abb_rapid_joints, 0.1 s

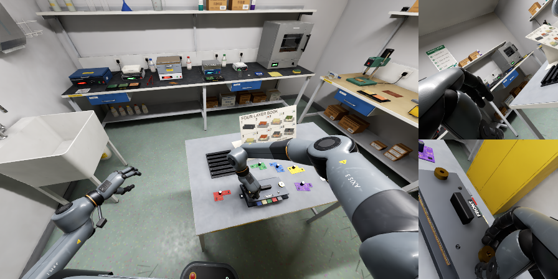R joints 73 33 -111 62 -81 84 -2, 470 -187 54, 1 0 -100, -71 -71 -1, 30, tips 17 24 124, 26 70 125, 6 70 124, -13 40 66. L joints -35 42 2 102 -33 28 65, 438 361 171, 58 -27 -77, -69 32 -64, 46, tips 17 -15 123, 26 -78 125, 6 -78 125, -13 -40 67. Torso joints 842. Base. Head 3 45. Camera 132 4 750, 71 3 -70, 5 -100 0
T_ROB_R: MoveAbsJ [73.3,32.6,-111.2,61.7,-80.7,84.1,-2.3], vmax, fine, tool0;
T_ROB_R: g_MoveTo 29.8;
T_ROB_R: Set_thumb [16.5,23.9,123.6];
T_ROB_R: Set_index [25.6,70.2,124.5];
T_ROB_R: Set_middle [5.6,70.2,124.1];
T_ROB_R: Set_ring [-13.1,40.0,66.4];
T_ROB_L: MoveAbsJ [-34.6,41.7,1.6,102.1,-33.0,28.5,65.5], vmax, fine, tool0;
T_ROB_L: g_MoveTo 46.2;
T_ROB_L: Set_thumb [16.9,-15.2,123.4];
T_ROB_L: Set_index [26.4,-78.1,125.1];
T_ROB_L: Set_middle [5.6,-77.7,124.7];
T_ROB_L: Set_ring [-13.1,-40.3,66.7];
Set_torso [842.4];
Set_base [0.0,0.0,0.0];
Set_head [2.7,44.6];

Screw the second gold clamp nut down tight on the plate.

T_ROB_R: MoveAbsJ [78.2,31.9,-116.2,71.6,-92.6,80.0,-13.1], vmax, fine, tool0;
T_ROB_R: g_MoveTo 30.2;
T_ROB_R: Set_thumb [16.9,23.1,123.5];
T_ROB_R: Set_index [25.3,70.2,124.5];
T_ROB_R: Set_ring [-13.3,40.5,65.6];
T_ROB_L: MoveAbsJ [-34.7,41.7,1.6,102.2,-33.0,28.5,65.5], vmax, fine, tool0;
T_ROB_L: g_MoveTo 46.5;
T_ROB_L: Set_thumb [17.0,-15.3,123.5];
T_ROB_L: Set_index [26.1,-78.3,125.1];
T_ROB_L: Set_middle [5.6,-77.8,124.7];
T_ROB_L: Set_ring [-13.4,-40.8,66.3];
Set_head [2.6,44.7];
